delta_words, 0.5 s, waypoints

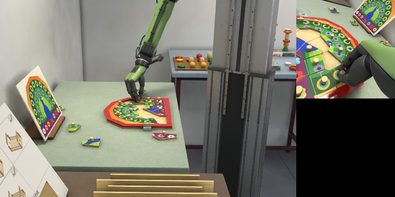R -41 590 1665, 11 98 -14, -72 -2 -69, 5, tips 15 33 125, 25 56 127, 7 50 126, -10 42 59. Base. Camera 1404, 0 34 94, 100 -1 0

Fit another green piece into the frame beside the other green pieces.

R left 3 up 21 near 3 ccw 1 tipright 2 open 33t500486500i499517498m500522500r500499505 B500500500
